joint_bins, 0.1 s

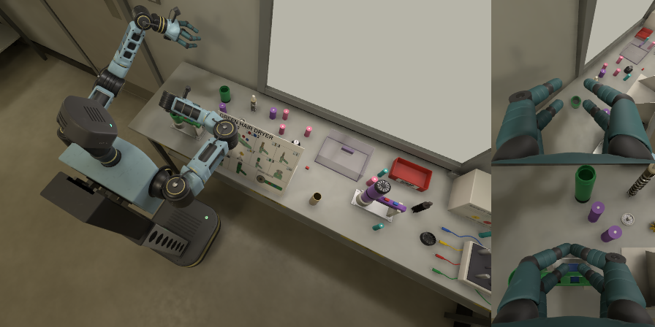R joints 86 11 -92 99 -125 87 0, 502 43 966, 52 0 -85, 0 -100 0, 0, tips 19 -8 127, 19 2 123, -19 14 130, -19 -14 131. L joints 81 18 -34 67 -115 81 -102, 681 84 1230, 56 -57 -60, -71 -71 0, 30, tips 19 23 131, 19 -23 131, -19 -23 131, -19 23 131. Torso joints 700. Base. Camera -41 -573 1997, 35 21 -91, 47 -88 -2

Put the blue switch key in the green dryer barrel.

128 128 128 129 128 128 129 19 128 124 130 128 134 130 128 134 131 128 122 131 128 128 128 128 128 128 128 68 128 128 128 128 128 128 128 128 128 128 128 128 128 128 128 128
